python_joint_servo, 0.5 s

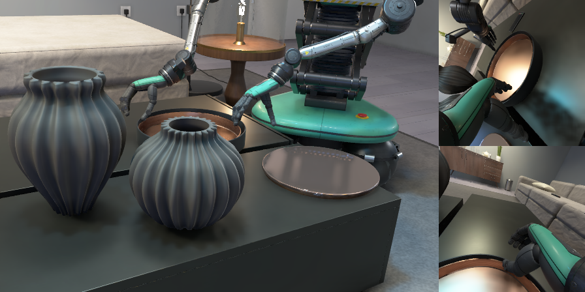R joints 39 48 -44 63 -20 -45 141, 577 -538 339, 44 -11 -89, 28 -93 25, 36, tips 15 22 124, 21 72 125, 4 72 125, -12 73 122, -28 75 109. L joints 62 -4 -90 60 11 -34 16, 464 -196 324, 24 8 -97, -32 95 0, 96, tips 15 12 123, 21 -102 125, 4 -106 125, -12 -107 122, -28 -104 102. Torso joints 24. Camera 1879 27 810, -90 -21 -37, -25 97 5
right.servo_j([0.680, 0.842, -0.763, 1.108, -0.350, -0.790, 2.453])
right.gripper.move(0.036)
right.move_thumb(0.015, 0.022, 0.124)
right.move_index(0.021, 0.072, 0.125)
right.move_middle(0.004, 0.072, 0.125)
right.move_ring(-0.012, 0.073, 0.122)
right.move_little(-0.028, 0.075, 0.109)
left.servo_j([1.079, -0.065, -1.571, 1.046, 0.187, -0.586, 0.271])
left.gripper.move(0.096)
left.move_thumb(0.015, 0.012, 0.123)
left.move_index(0.021, -0.102, 0.125)
left.move_middle(0.004, -0.106, 0.125)
left.move_ring(-0.012, -0.107, 0.122)
left.move_little(-0.028, -0.104, 0.102)
torso.move(0.024)

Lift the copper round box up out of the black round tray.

right.servo_j([0.752, 0.692, -0.777, 0.829, -0.505, -0.671, 2.553])
right.gripper.move(0.035)
right.move_little(-0.027, 0.075, 0.109)
left.servo_j([1.030, -0.164, -1.571, 0.796, 0.147, -0.432, 0.269])
left.move_index(0.021, -0.105, 0.124)
left.move_middle(0.004, -0.106, 0.126)
left.move_ring(-0.012, -0.106, 0.121)
